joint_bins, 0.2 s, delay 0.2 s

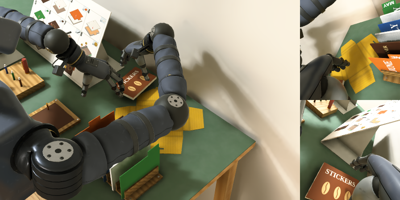R joints 80 9 -77 60 103 -66 -46, 595 76 94, -1 3 -100, -1 100 3, 96, tips 15 -11 123, 21 104 125, 4 105 126, -13 106 122, -28 103 103. L joints 82 46 -82 133 62 -63 42, 416 45 126, 4 -4 -100, -65 76 -6, 96, tips 15 12 123, 21 -106 124, 4 -106 125, -13 -107 122, -28 -104 102. Torso joints 597. Camera -185 -735 1033, 52 50 -69, 68 -73 -1

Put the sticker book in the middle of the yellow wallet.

128 126 129 125 129 126 126 255 128 128 128 128 128 128 128 128 128 128 128 128 128 128 128 128 128 128 128 128 128 128 255 128 128 128 128 128 128 128 128 128 128 128 128 128 128 128 128
